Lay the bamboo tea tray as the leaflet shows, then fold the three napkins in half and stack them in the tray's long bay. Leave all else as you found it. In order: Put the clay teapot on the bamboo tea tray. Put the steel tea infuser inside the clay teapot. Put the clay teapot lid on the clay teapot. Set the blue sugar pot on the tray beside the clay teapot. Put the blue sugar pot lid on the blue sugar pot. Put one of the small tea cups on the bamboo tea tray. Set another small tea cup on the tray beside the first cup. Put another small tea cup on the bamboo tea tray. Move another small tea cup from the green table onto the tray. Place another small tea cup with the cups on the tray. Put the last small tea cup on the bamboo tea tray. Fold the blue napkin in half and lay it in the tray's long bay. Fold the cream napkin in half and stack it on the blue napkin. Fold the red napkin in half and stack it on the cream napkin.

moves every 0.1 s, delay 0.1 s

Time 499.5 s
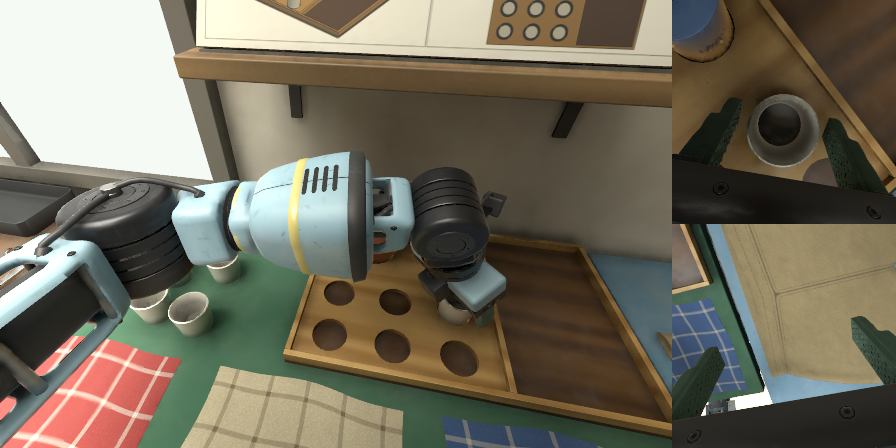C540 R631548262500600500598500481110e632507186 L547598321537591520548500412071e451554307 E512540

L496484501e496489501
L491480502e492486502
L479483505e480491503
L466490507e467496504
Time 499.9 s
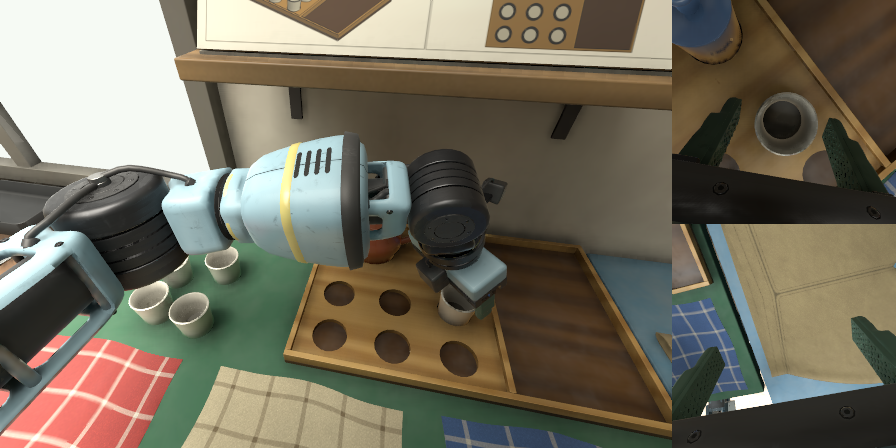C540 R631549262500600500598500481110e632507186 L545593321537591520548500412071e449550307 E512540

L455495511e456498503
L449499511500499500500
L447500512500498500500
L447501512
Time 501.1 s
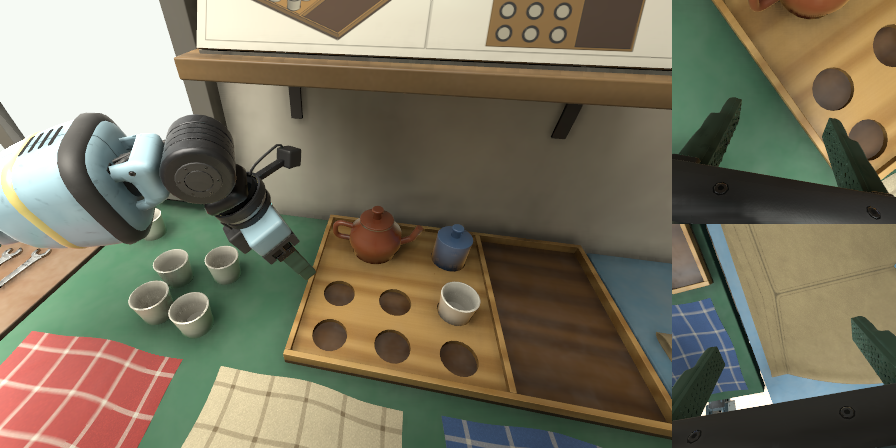C540 R631549262500600500598500481110e633507186 L479590336536590523553500415074e387550292 E512540

L449502513500499501500
L452505511500499501500
L462509508500499500500
L474513506
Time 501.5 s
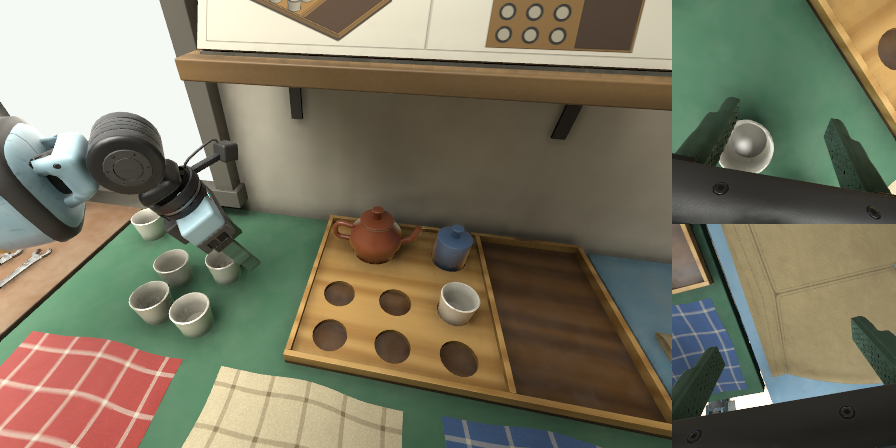C540 R631549262500600500598500481110e633507186 L460591340535591523554500416074e378550285 E512540

L486518504
L495519502
L499516500
L500511500
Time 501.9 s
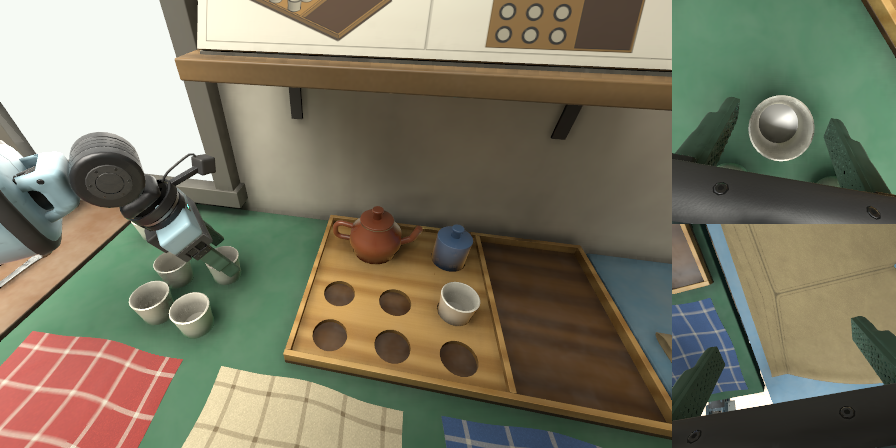C540 R631549262500600500598500481110e632507186 L453598342535591523555500416074e374553280 E512540

L500506500
hold
hold
L501500499500500500497
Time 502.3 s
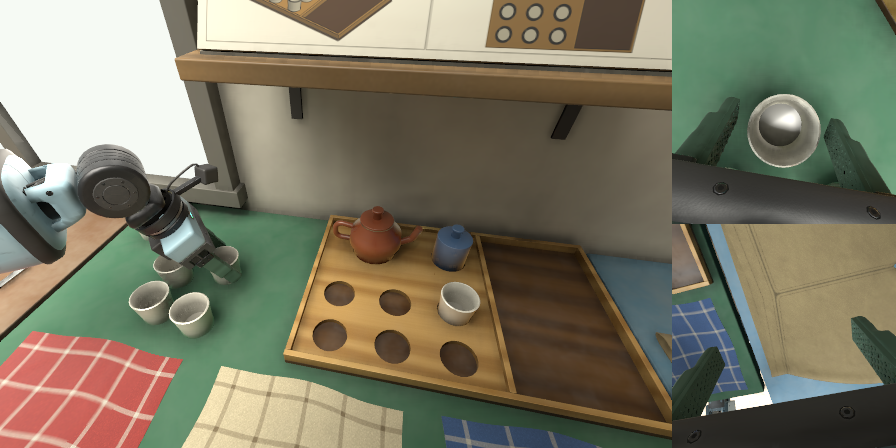C540 R631549262500600500598500481110e632507186 L453601342535591523555500416074e374554280 E512540

hold
L500500500500500500497
hold
L500500500500500500497
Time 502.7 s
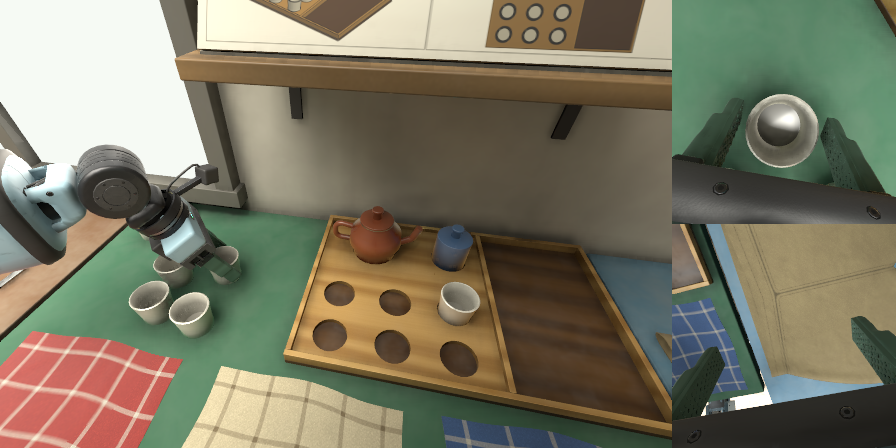C540 R631549262500600500598500481110e632507186 L453601342535591524555500416068e374554280 E512540

hold
L500500500500500500497
hold
L500500500500500500497
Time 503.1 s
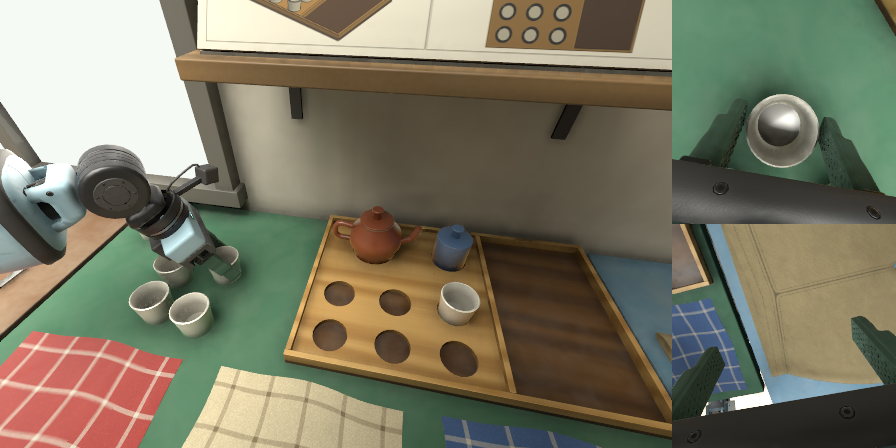C540 R631549262500600500598500481110e632507186 L453601342535591524555500416062e374554280 E512540

hold
L500500500500500500497
hold
L500500500500500500497
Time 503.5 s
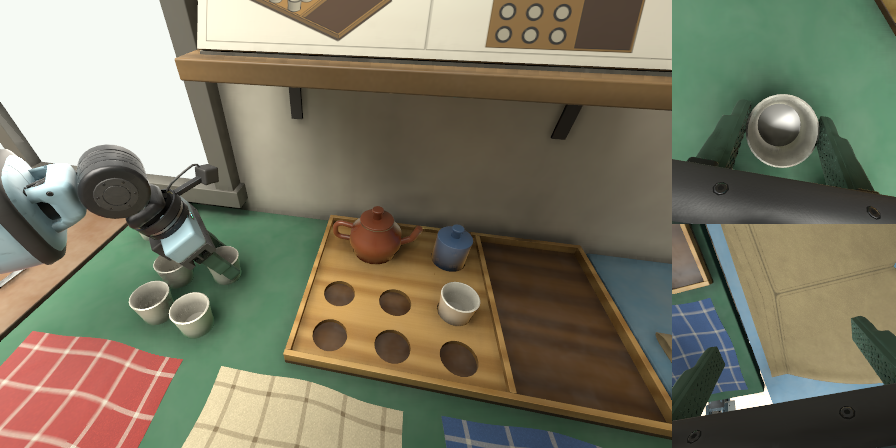C540 R631549262500600500598500481110e632507186 L453601342535591524555500416056e374554280 E512540

hold
L500500500500500500497
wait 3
L500496500
L501491500
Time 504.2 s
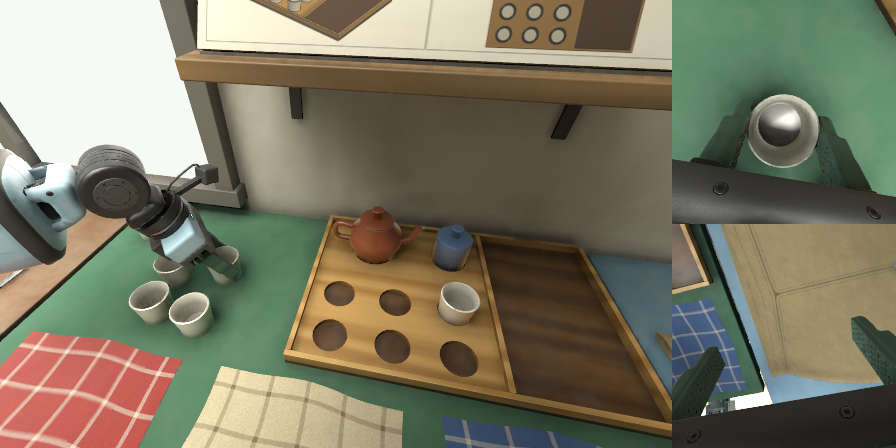C540 R631549262500600500598500481110e632507186 L453600342535591523555500416054e374553280 E512540

L504485499
L508482498
L517484496e509494510
L526489494e513494514
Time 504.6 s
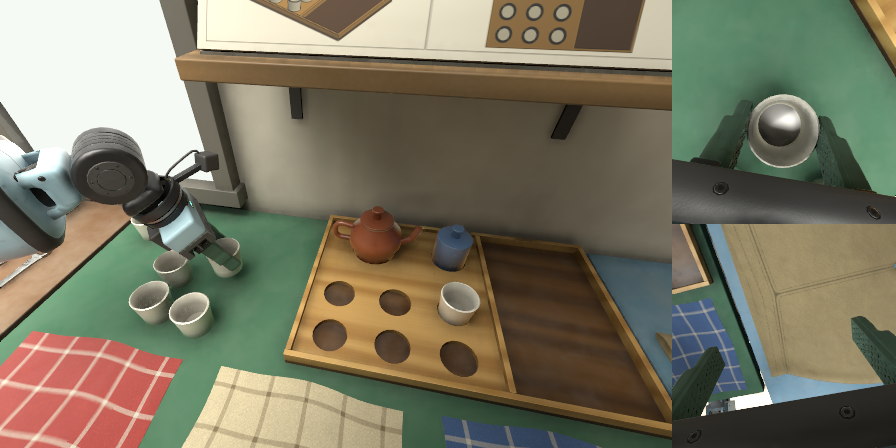C540 R631549262500600500598500481110e633507186 L455594341535591524555500416054e375552281 E512540

L536494492
L542497490
L546499489
L547499489
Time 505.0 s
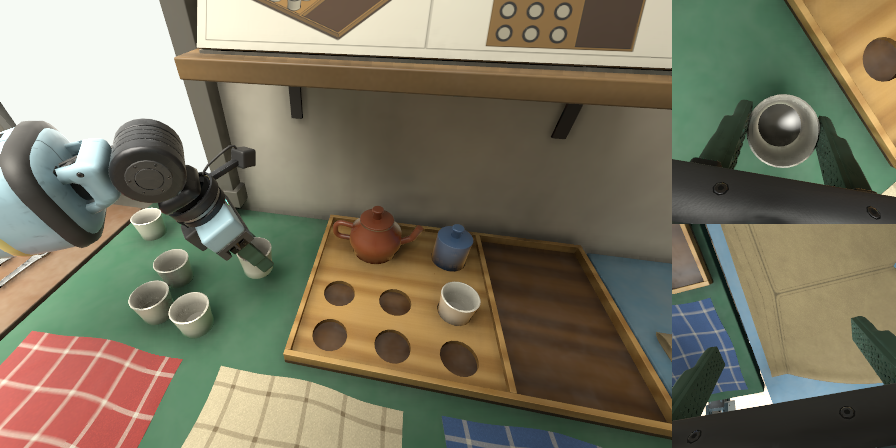C540 R631549262500600500598500481110e632507186 L474592337535591524555500416054e386551291 E512540

L547500488e533500522
L547500488e535497521
L547500488
L546500488
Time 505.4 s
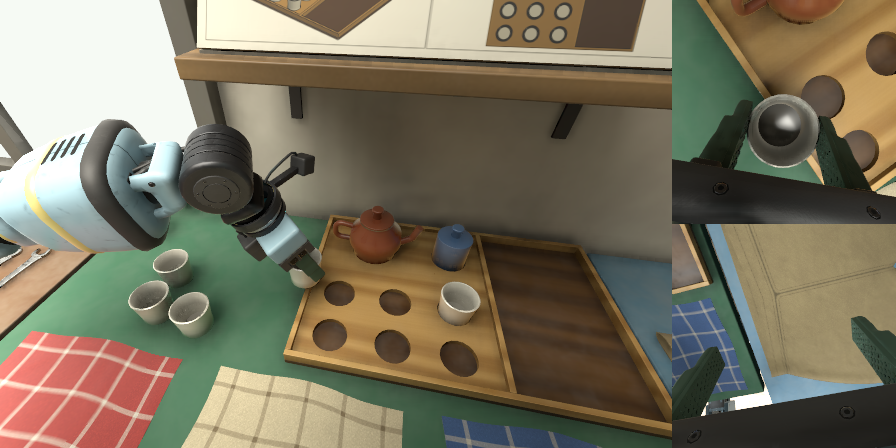C540 R631549262501600500598499481110e632507186 L494592332535591524555501416054e401551301 E512540

L546499489
L546500489
L543501489e541497511
L540503490
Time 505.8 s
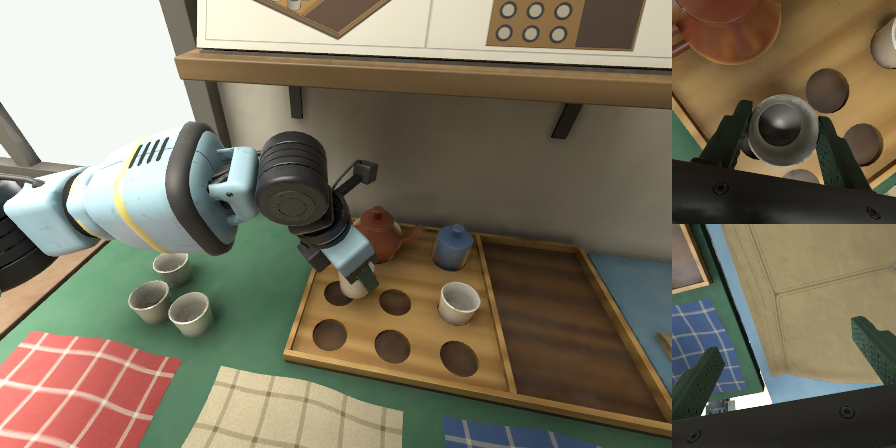C540 R631549262500600500598499481110e632507186 L514592327535591524555501416054e419551306 E512540

L532505493
L523507494
L513507497
L506505499
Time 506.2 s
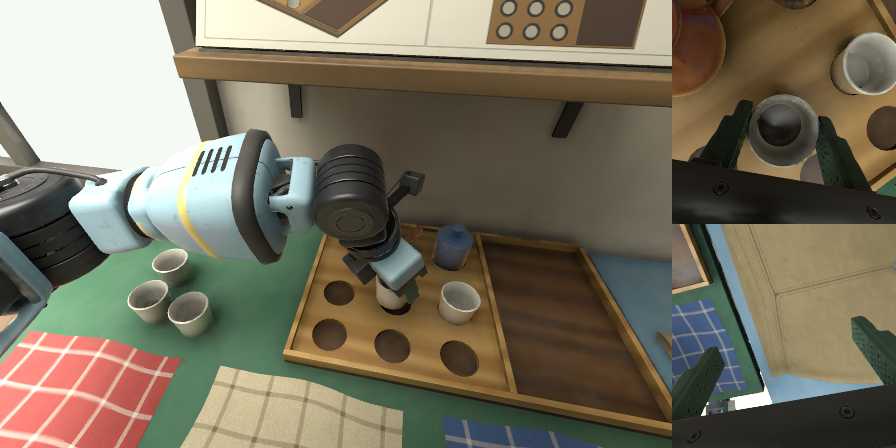C540 R631548262500600500598500481110e632507186 L524594325535591524555501416054e429552308 E512540

hold
hold
L500500500
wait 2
L500501500
L500502500
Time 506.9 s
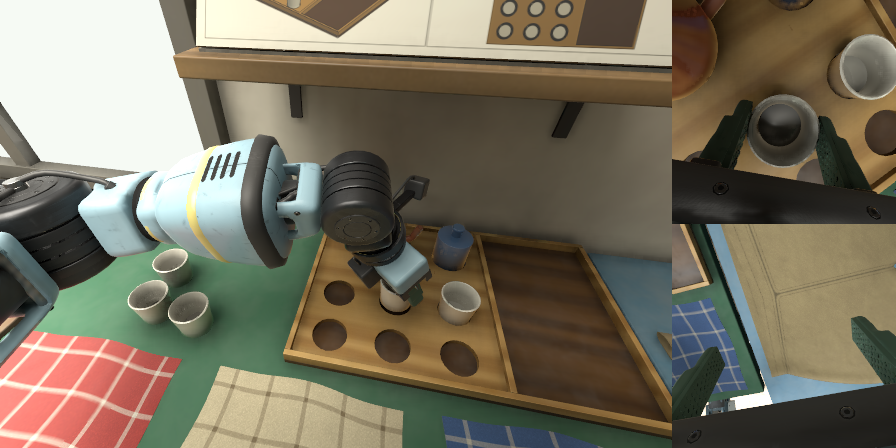C540 R631548262500600500598500481110e632507186 L525595325535590524555501416054e429553308 E512540

L501503500
L501504500
L500505500
L500506500
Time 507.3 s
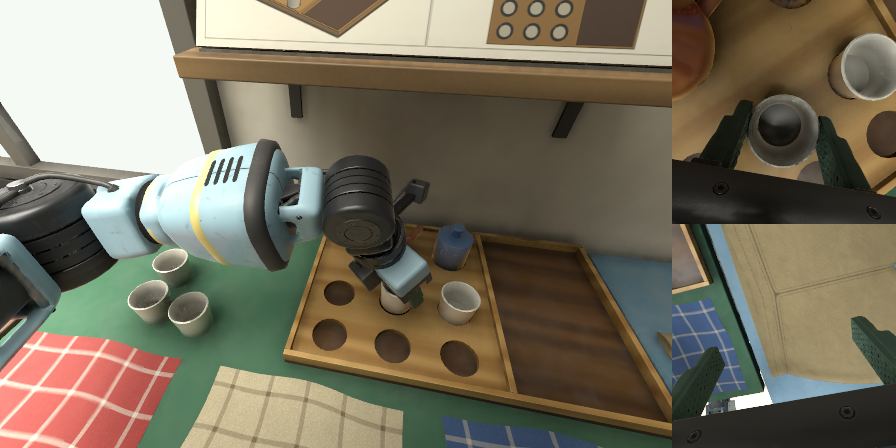C540 R631548262500600500598500481110e632507186 L525597325535590524555501416054e429554308 E512540

L500505500
L500503500
hold
hold
L500500500499500500518
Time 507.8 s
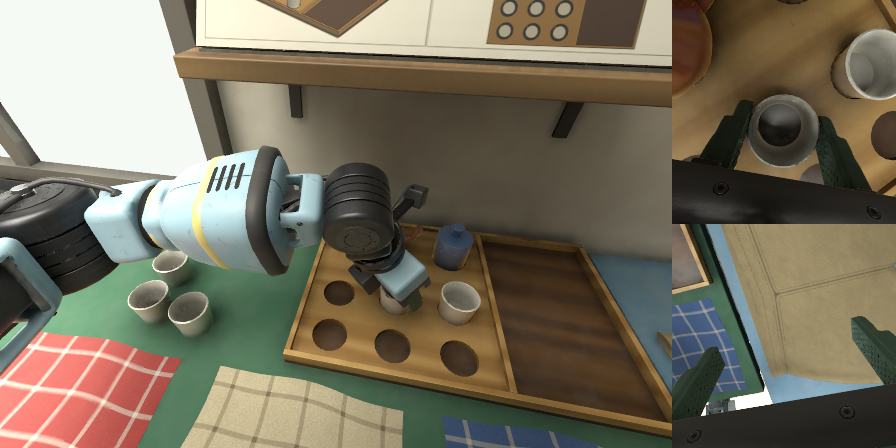C540 R631548262500600500598500481110e632507186 L525598325535590524555501416054e429554308 E512540

hold
hold
hold
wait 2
L500496500
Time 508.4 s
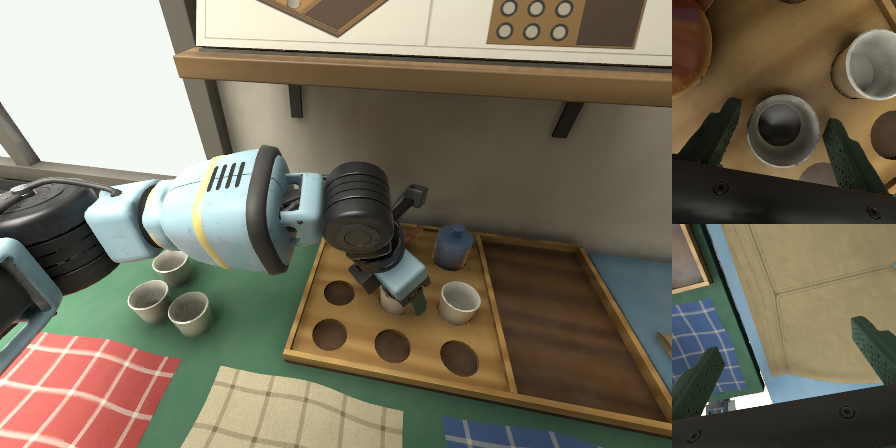C540 R631548262500600500598500481110e632507186 L525598325535591523555500416072e429554308 E512540

L499491500
L496484500
L492481502
L480483505500499500500e481488498
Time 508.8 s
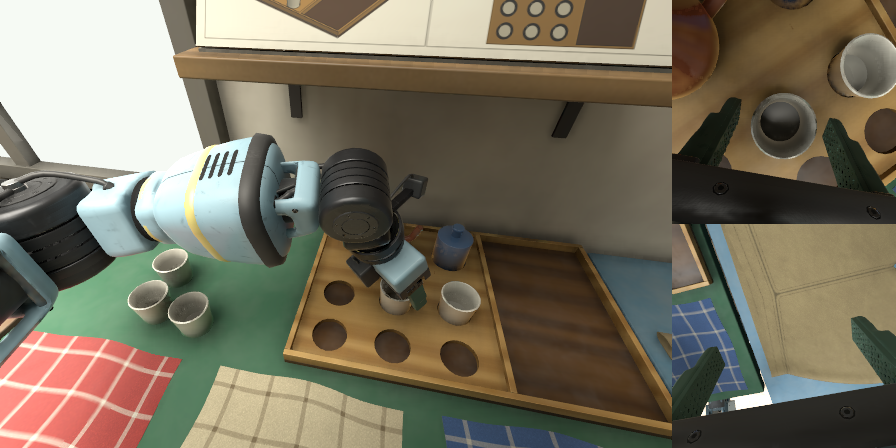C540 R631548262500600500598500481110e632507186 L523592325535591523555500416072e428552308 E512540

L467489507500498500500
L456495508500496500500
L450499508500494500500
L447500509500492500500
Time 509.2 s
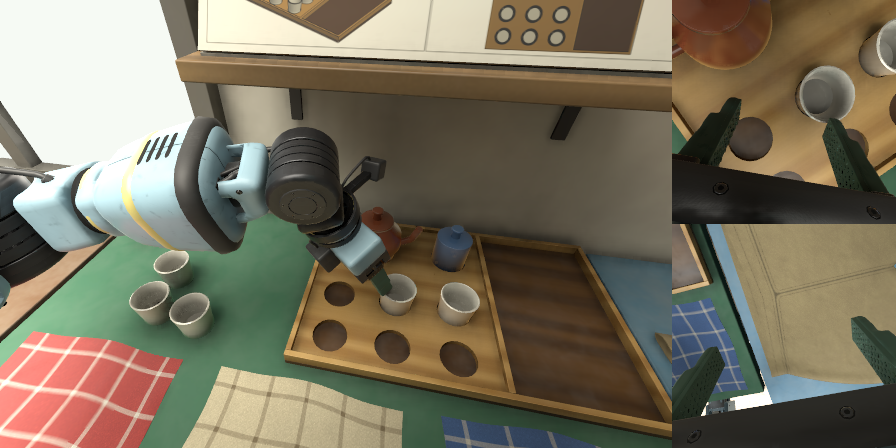C540 R631549262500600500598500481110e633507186 L509590328535590525559500419072e417551306 E512540

L447500509500492501500e454498483
L446500509500491501500e457496481
L446500508500491500500e456497477
L447501508499491500500
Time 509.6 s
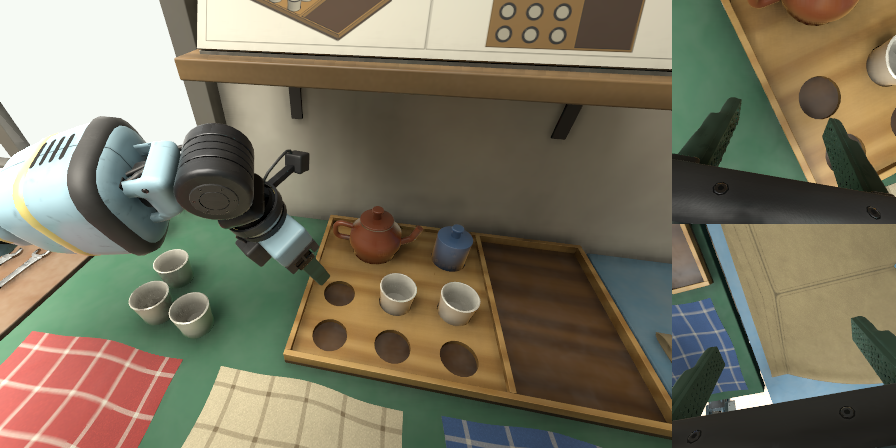C540 R631549262500600500598500481110e632507186 L483590332531590530570500428072e393550296 E512540

L447501508499491500500
L447501509500491500500
L447500509500492500503
L446501509500492501500
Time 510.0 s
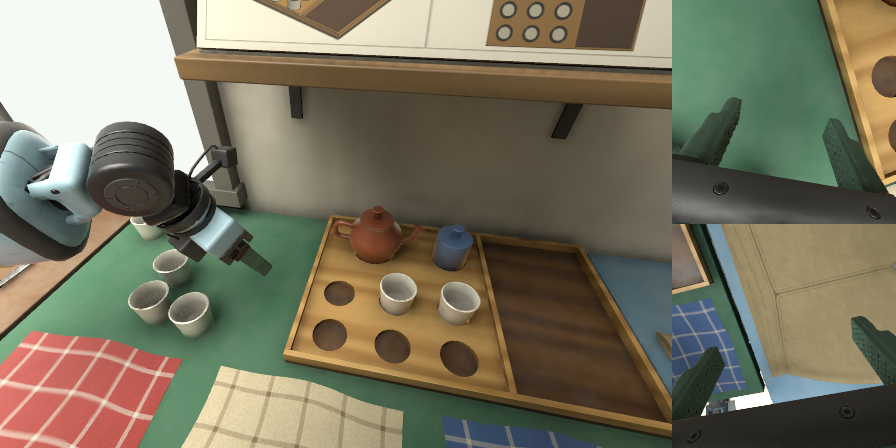C540 R631549262500600500598500481110e632507186 L460590335527590533578500438075e377550284 E512540

L447501508500491501500e472494469
L449502508500492500500
L454504509500494500500
L464509507
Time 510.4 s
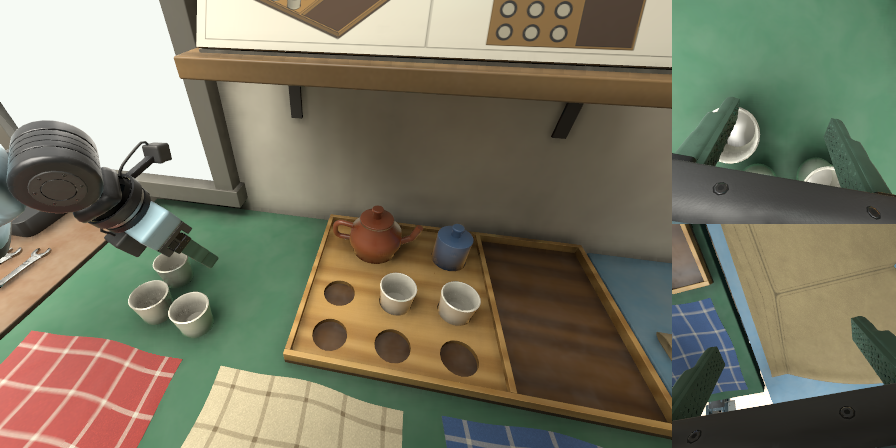C540 R631549262500600500598500481110e632507186 L440590338523590536584500446075e368548274 E512540

L475513505500499500500
L487518503
L495519501
L500516500
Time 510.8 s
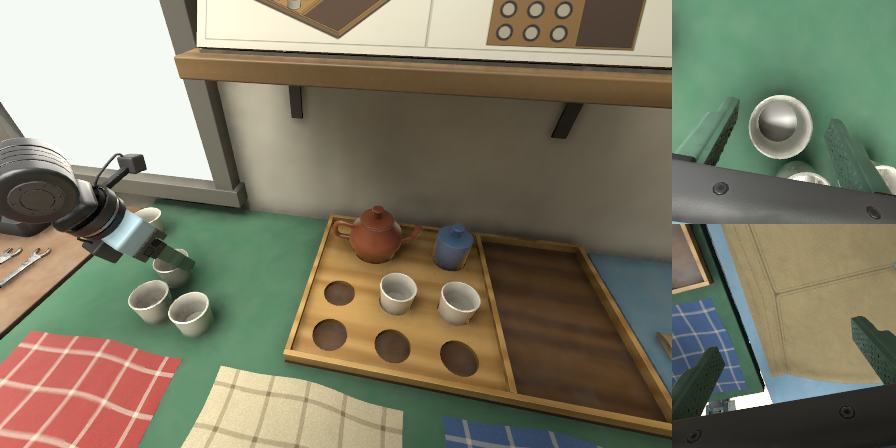C540 R631549262500600500598500481110e632507186 L431598340522591536585500447075e364549267 E512540

L500510500
L500505500
L500502500
hold
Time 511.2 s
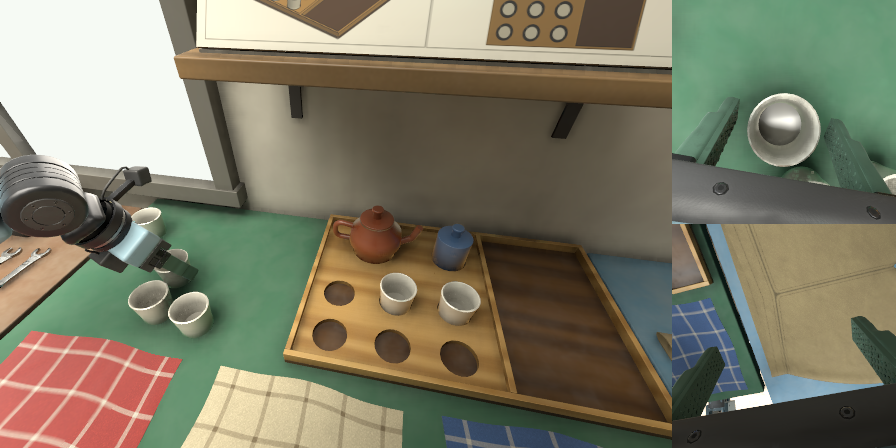C540 R631549262500600500598500481110e632507186 L431601340522591536585500447075e364550267 E512540

hold
L500500500500500500497
hold
L500500500500500500497
hold
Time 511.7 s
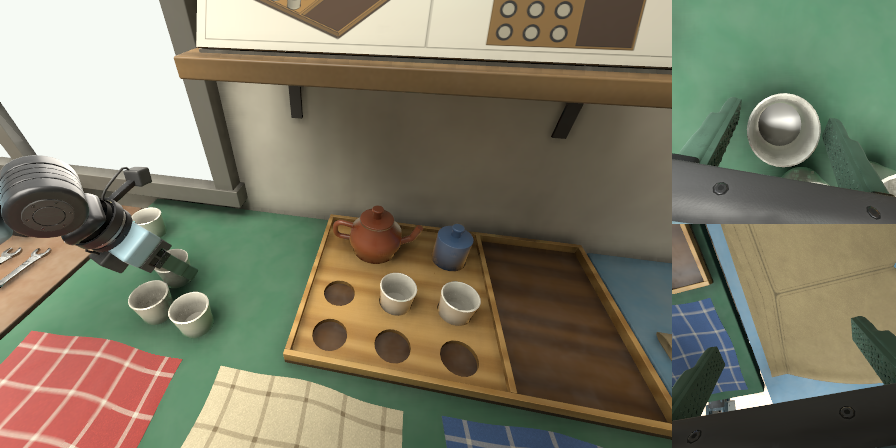C540 R631549262500600500598500481110e632507186 L431601340522591536585500447069e364550267 E512540

L500500500500500500497
hold
L500500500500500500497
hold
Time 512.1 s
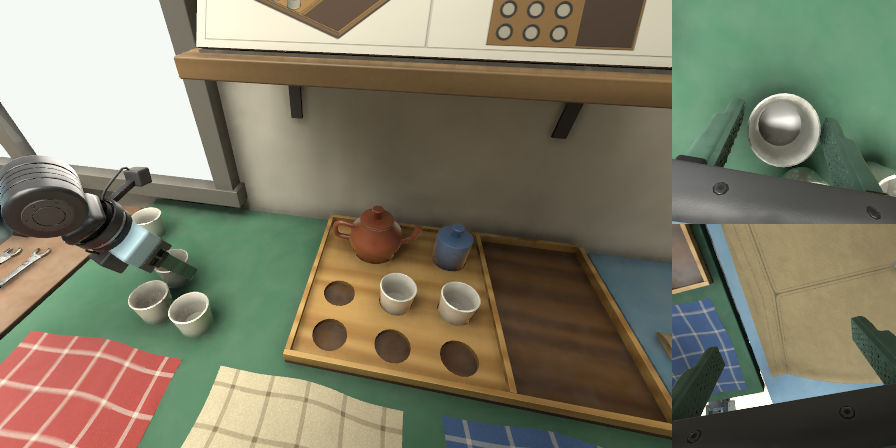C540 R631549262500600500598500481110e632507186 L431601340522591536585500447063e364550267 E512540

L500500500500500500497
hold
L500499500500500500497
hold
